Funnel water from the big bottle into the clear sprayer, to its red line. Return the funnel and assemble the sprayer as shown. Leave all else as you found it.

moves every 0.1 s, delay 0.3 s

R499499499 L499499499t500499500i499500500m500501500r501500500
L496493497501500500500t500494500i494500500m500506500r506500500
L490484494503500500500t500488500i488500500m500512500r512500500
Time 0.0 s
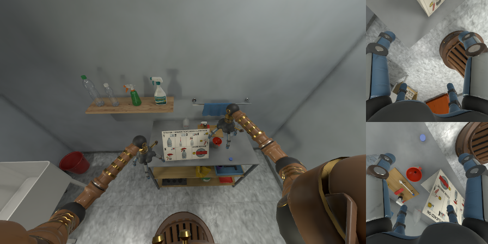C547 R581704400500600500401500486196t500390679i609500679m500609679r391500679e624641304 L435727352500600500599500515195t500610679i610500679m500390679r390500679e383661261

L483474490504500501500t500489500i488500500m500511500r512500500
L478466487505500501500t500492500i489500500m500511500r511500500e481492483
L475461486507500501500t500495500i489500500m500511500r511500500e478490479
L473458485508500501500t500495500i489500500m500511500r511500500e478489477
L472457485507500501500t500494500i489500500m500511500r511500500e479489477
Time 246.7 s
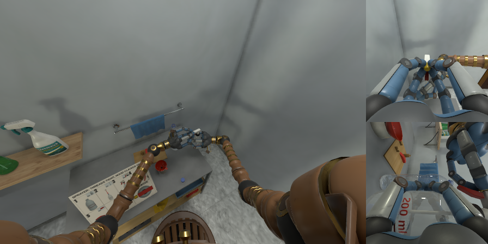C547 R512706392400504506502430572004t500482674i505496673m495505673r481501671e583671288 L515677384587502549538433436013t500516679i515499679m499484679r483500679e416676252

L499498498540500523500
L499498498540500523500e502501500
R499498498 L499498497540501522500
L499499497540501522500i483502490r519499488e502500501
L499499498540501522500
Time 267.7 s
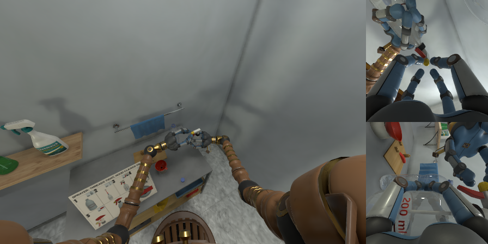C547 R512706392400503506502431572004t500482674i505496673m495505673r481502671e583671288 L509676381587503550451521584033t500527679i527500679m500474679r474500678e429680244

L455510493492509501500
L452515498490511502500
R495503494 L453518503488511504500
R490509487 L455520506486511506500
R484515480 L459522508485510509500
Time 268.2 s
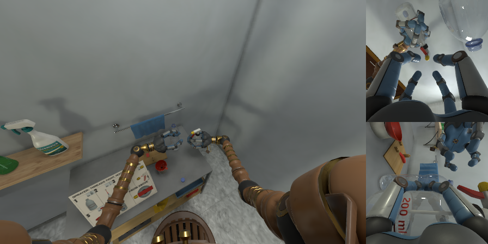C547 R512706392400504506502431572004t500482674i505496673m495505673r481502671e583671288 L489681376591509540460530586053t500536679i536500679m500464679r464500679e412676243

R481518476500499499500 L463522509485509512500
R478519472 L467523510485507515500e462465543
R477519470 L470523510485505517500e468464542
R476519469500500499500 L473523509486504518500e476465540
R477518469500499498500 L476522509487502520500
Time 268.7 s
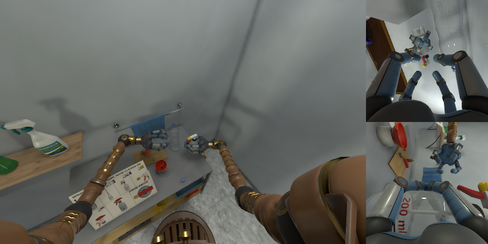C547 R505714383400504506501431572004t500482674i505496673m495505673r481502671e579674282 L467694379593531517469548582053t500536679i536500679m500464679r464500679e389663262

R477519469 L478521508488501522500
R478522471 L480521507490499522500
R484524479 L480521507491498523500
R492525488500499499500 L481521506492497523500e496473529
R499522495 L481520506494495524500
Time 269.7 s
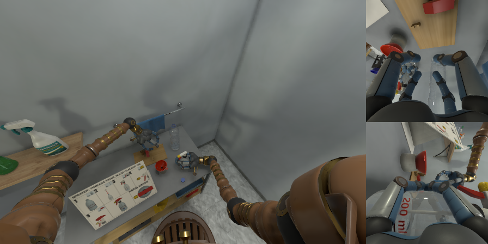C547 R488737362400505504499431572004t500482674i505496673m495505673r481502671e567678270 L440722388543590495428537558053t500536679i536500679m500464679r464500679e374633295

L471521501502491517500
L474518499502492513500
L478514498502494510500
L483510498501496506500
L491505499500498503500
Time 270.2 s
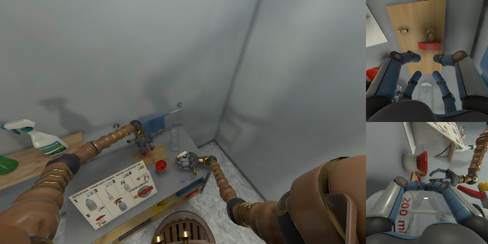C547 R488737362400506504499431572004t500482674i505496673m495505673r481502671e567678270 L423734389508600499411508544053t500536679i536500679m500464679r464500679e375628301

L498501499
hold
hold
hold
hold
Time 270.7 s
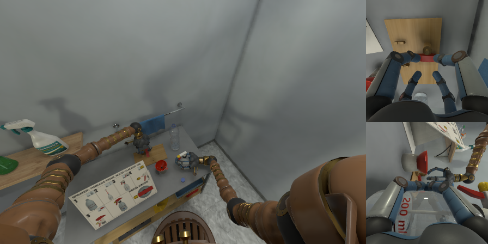C547 R488737362400507504499431572004t500482674i505496673m495505673r481502671e567678270 L416738389501600500408500540053t500536679i536500679m500464679r464500679e375629301

L502499500
hold
hold
hold
hold
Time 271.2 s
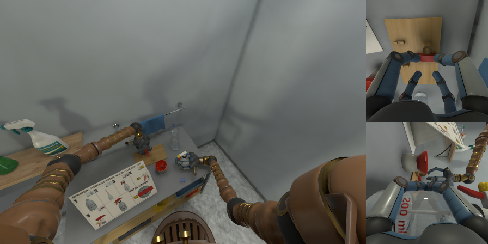C547 R488737362400507504499431572004t500482674i505496673m495505673r481502671e567678270 L417738389500600500408500540053t500536679i536500679m500464679r464500679e375629301

hold
hold
R501500499
R501502499
R501504499
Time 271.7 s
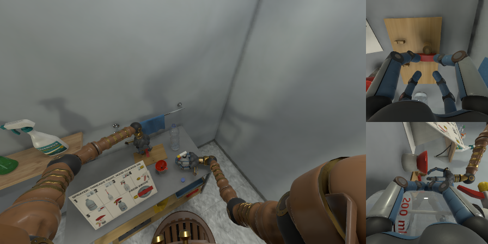C547 R488737362400506504499431572004t500482674i505496673m495505673r481502671e567678270 L417738389500600500408500540053t500536679i536500679m500464679r464500679e375629301

R501505499
R501505499
R501504499
R501498499
hold
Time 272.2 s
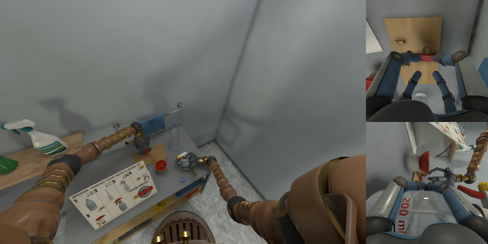C547 R488740362400506504499431572004t500482674i505496673m495505673r481502671e568678271 L417738389500600500408500540053t500536679i536500679m500464679r464500679e375629301

hold
hold
hold
R500499498500500500500
hold
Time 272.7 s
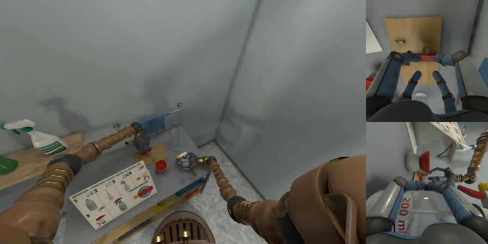C547 R488740362400507504498431572004t500482674i505496673m495505673r481502671e568678271 L417738389500600500408500540053t500536679i536500679m500464679r464500679e376629301

hold
hold
hold
hold
hold
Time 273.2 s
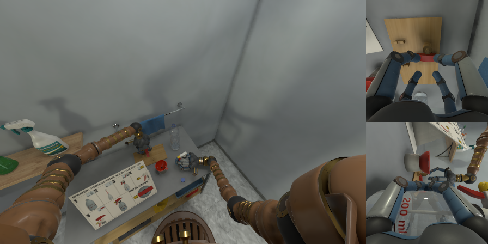C547 R488740362400506504499431572004t500482674i505496673m495505673r481502671e568678272 L417738389500600500408500540053t500536679i536500679m500464679r464500679e375629301

hold
hold
hold
hold
hold
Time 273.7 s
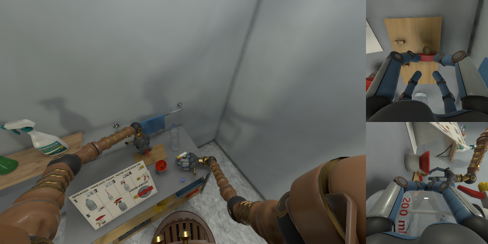C547 R488740362400507504499431572004t500482674i505496673m495505673r481502671e568678272 L417738389500600500408500540053t500536679i536500679m500464679r464500679e375629301

hold
hold
hold
hold
hold
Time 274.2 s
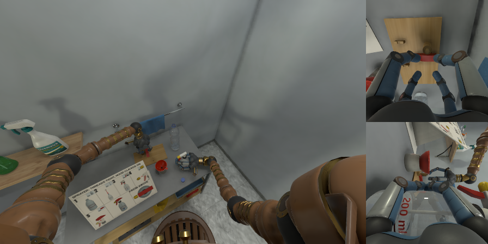C547 R488740362400507504499431572004t500482674i505496673m495505673r481502671e568678271 L417738389500600500408500540053t500536679i536500679m500464679r464500679e375629301

hold
hold
hold
hold
hold
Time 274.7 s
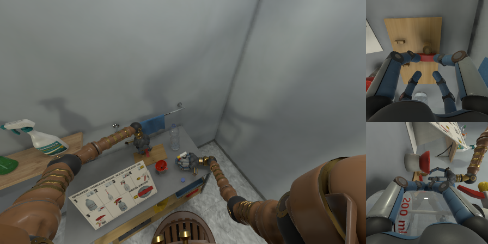C547 R488740362400507504499431572004t500482674i505496673m495505673r481502671e568678271 L417738389500600500408500540053t500536679i536500679m500464679r464500679e375629301

hold
hold
hold
hold
hold
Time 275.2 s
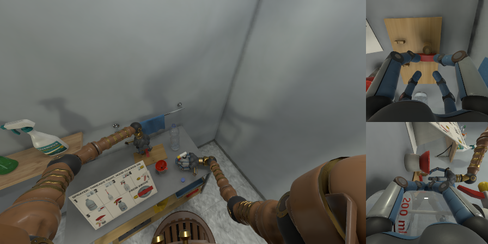C547 R488740362400507504499431572004t500482674i505496673m495505673r481502671e568678271 L417738389500600500408500540053t500536679i536500679m500464679r464500679e375629301

hold
hold
hold
hold
hold
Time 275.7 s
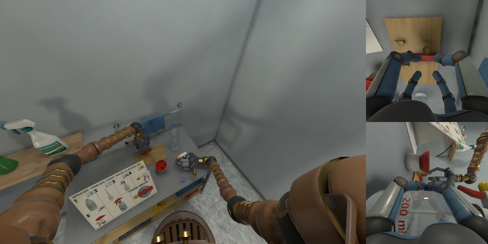C547 R488740362400507504499431572004t500482674i505496673m495505673r481502671e568678272 L417738389500600500408500540053t500536679i536500679m500464679r464500679e375629301

hold
hold
hold
hold
hold
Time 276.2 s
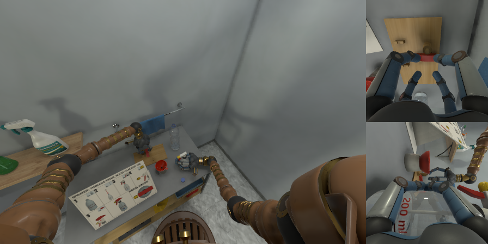C547 R488740362400507504499431572004t500482674i505496673m495505673r481502671e568678272 L417738389500600500408500540053t500536679i536500679m500464679r464500679e375629301

hold
hold
hold
hold
hold
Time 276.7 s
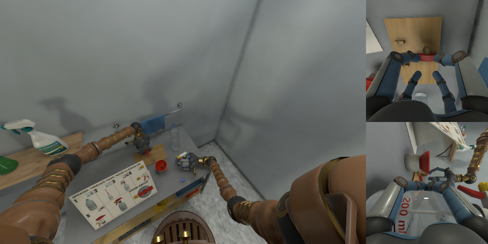C547 R488740362400507504499431572004t500482674i505496673m495505673r481502671e568678272 L417738389500600500408500540053t500536679i536500679m500464679r464500679e375629301

hold
hold
hold
hold
hold
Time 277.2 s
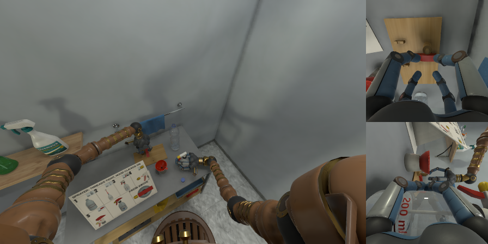C547 R488740362400507504499431572004t500482674i505496673m495505673r481502671e568678272 L417738389500600500408500540053t500536679i536500679m500464679r464500679e375629301

hold
hold
hold
hold
hold
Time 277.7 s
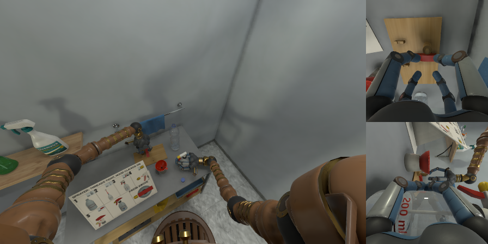C547 R488740362400507504499431572004t500482674i505496673m495505673r481502671e568678272 L417738389500600500408500540053t500536679i536500679m500464679r464500679e375629301

hold
hold
hold
hold
hold
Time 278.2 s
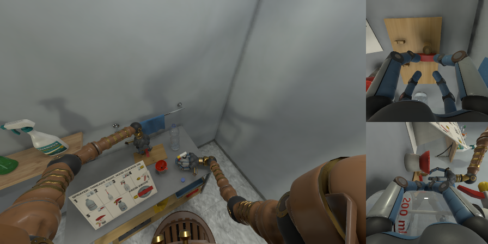C547 R488740362400507504499431572004t500482674i505496673m495505673r481502671e568678272 L417738389500600500408500540053t500536679i536500679m500464679r464500679e375629301

hold
L501503500
L502509501
L502513501
L502515500
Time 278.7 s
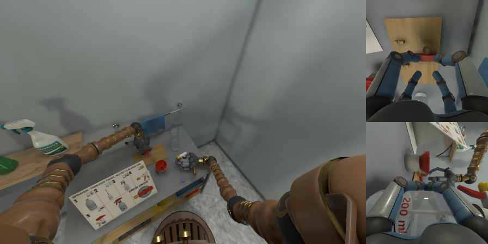C547 R488740362400507504499431572004t500482674i505496673m495505673r481502671e568678272 L417739390500600500408500540053t500536679i536500679m500464679r464500679e375629301

L501517499500500501500
R501498499 L500518499
L501517499
L500513499
L500509499
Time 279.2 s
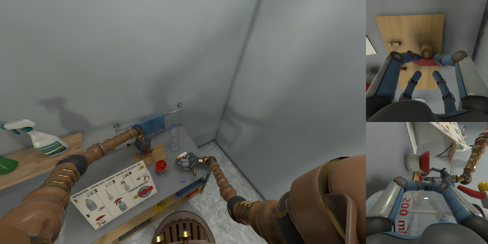C547 R488740362400507504499431572004t500482674i505496673m495505673r481502671e568678271 L417747390500600500408500540053t500536679i536500679m500464679r464500679e380632302

L501506499
L501503499
hold
hold
Lt500497500i497500500m500503500r502500500
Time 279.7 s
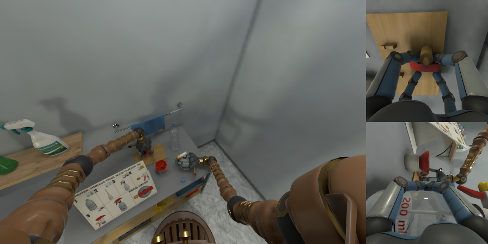C547 R488740362400506504499431572004t500482674i505496673m495505673r481502671e568678271 L417754390500600500408500540053t500536679i536500679m500464679r464500679e384635303

Lt500492500i491500500m500509500r508500500
Lt500488500i487500500m500512500r511500500
Lt500488500i487500500m500513500r512500500
Lt500498499i498500498m500502498r501500499
Lt500495496i491499494m501510494r509501495
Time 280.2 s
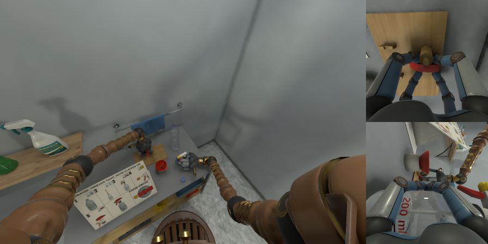C547 R488740362400506504499431572004t500482674i505496673m495505673r481502671e568678271 L417754390500600500408500540047t500533679i534500679m500467679r466500679e385636303

Lt500490493i483499489m501518489r517501490
Lt500486492i479498488m501522488r522501488
Li481496490r519503490
Li484493492m505517491r516507491
Lr516508492
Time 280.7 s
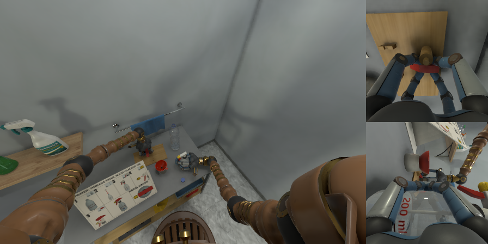C547 R488740362400506504499431572004t500482674i505496673m495505673r481502671e568678271 L417754390500600500408500540032t500526678i525503677m497475677r474497677e385636303

Li485492493r516509492
hold
Li484491492m506517491r516510492
hold
Lm507517492r516511492
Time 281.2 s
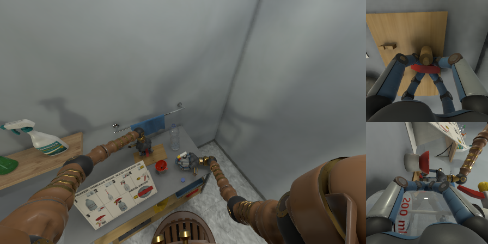C547 R488740362400506504499431572004t500482674i505496673m495505673r481502671e568678271 L417754390500600500408500540031t500526677i524504677m497475677r475496677e385636303

hold
Li485490492m508517491r516512491
hold
Li485489492m509517491r517513491
L500498499
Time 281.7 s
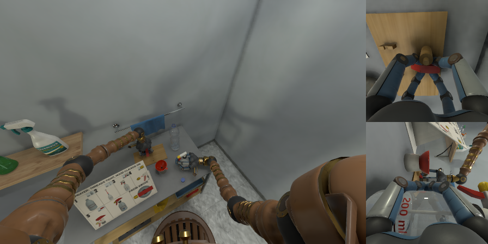C547 R488740362400506504499431572004t500482674i505496673m495505673r481502671e568678271 L417754390500600500408500540031t500526677i524503677m497475677r474497677e385636303

L500489499i485488492r516514491
L501478498e491490502
L504471497499495499500i485487492m510517491e489489501
L508468495498488499500e491491500
L520467490497482498500e494495500
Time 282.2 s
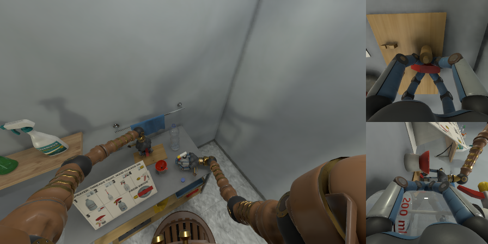C547 R488740362400506504499431572004t500482674i505496673m495505673r481502671e568678271 L417751390500600500408500540031t500526677i524503677m497475677r474497677e383635302

R501499499 L531467485496478498500i485486492m511517491
L539470482495476498500
L543474479495475499500
L545476478496474500500t499487493m513517490
L545476477496474500500e511508502
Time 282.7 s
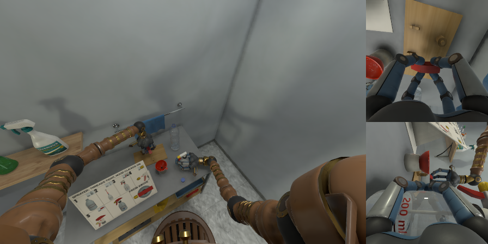C547 R488740362400506504499431572004t500482674i505496673m495505673r481502671e568678272 L428733385503600497401503510031t500526677i524503677m497475677r474497677e377631301

L544476478496473500500e513508503
L544476480497472501500e516510503
L545475482498471502500e519511505
L545474484498471502500e522511507
L546474487500471503500t499487493i484486491m514517490e525510510
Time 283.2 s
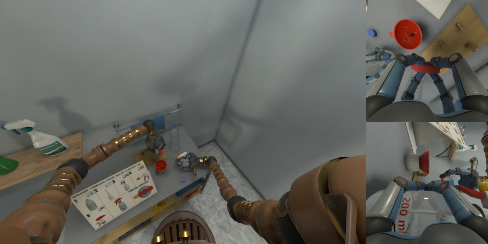C547 R488740362400506504499431572004t500482674i505496673m495505673r481502671e568678272 L451720374506600493408502460031t500526677i524503677m497475677r474497677e380636299

L547475489501471503500e529508512
L549477492501473503500
L549479495502475503500
L546483496503479503500
L539486498503483502500
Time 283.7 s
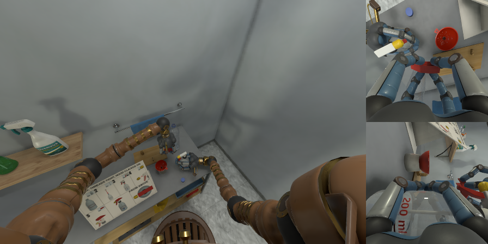C547 R488740362400506504499431572004t500482674i505496673m495505673r481502671e568678272 L476706368504600496443499418031t500526677i524503677m498475677r474497677e392641303

L530490498502488501500e523498512
L521493498501492500500e516497510
L511495499t499487493
L503497499500499499500t499487493
Lt499487493
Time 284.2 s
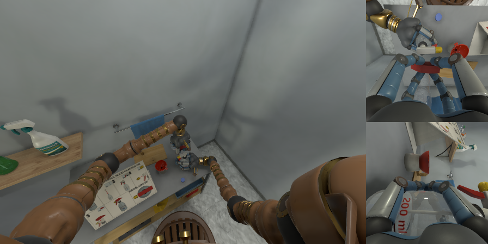C547 R488740362400506504499431572004t500482674i505496673m495505673r481502671e567678272 L496699367500600500472500404031t500526677i524503677m498475677r474497677e409643310

Lt499487493
Lt499487493
Lt499487493
Lt499487493
Lt499487492
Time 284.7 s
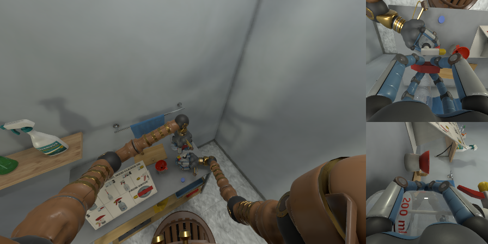C547 R488739362400506504499431572004t500482674i505496673m495505673r481502671e567678271 L499697367501600500476500403031t500526677i524503677m498475677r474497677e412642312

L499500499t498487492
L498500499t498487493
Lt498487493
Lt498487493
Lt498487493
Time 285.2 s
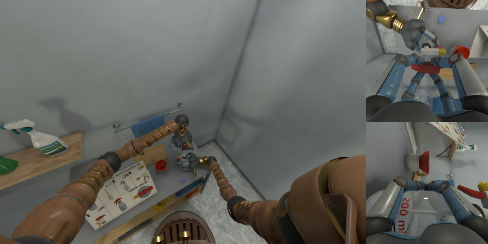C547 R488739362400506504499431572004t500482674i505496673m495505673r481502671e567678271 L499698367501600500476500403031t500526677i524503677m498475677r475497677e412642312

Lt498487493
Lt498487493
Lt498487493
Lt498487493
Lt498487493
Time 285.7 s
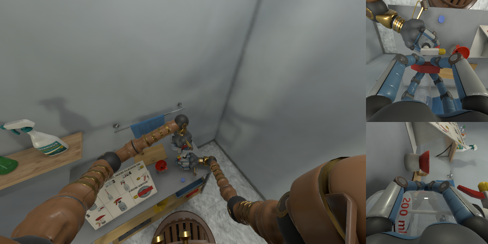C547 R488739362400506504499431572004t500482674i505496673m495505673r481502671e567678271 L499698367501600500476500403031t500526677i524503677m498475677r475497677e411642311

Lt498487493
Lt498487493
Lt498487493
Lt498487493
Lt498487493
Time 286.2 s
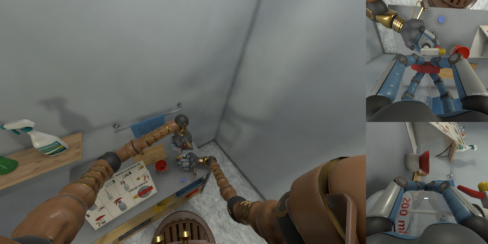C547 R488739362400506504499431572004t500482674i505496673m495505673r481502671e567678271 L499698367501600500476500403031t500526677i524503677m498475677r475497677e411642311

Lt498487493
Lt498486493
Lt498486493
Lt498486493
Lt498486493
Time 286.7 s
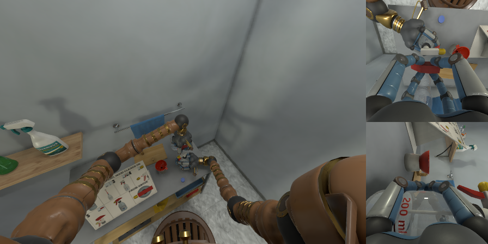C547 R488739362400506504499431572004t500482674i505496673m495505673r481502671e567678271 L499698367501600500476500403031t500526677i524503677m498475677r475497677e411642311

Lt498486493
Lt498486493
Lt498486493
Lt498486493
Lt498486493
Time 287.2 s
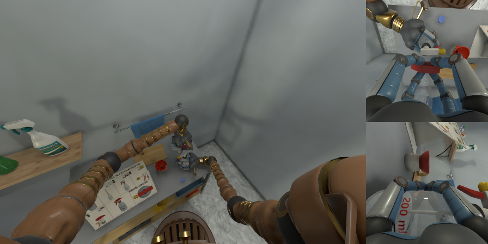C547 R488739362400506504499431572004t500482674i505496673m495505673r481502671e567678271 L499698367501600500476500403031t500526677i524503677m498475677r475497677e411642311

Lt498486493
Lt498486492
Lt498486492
Lt498486492
Lt498487493
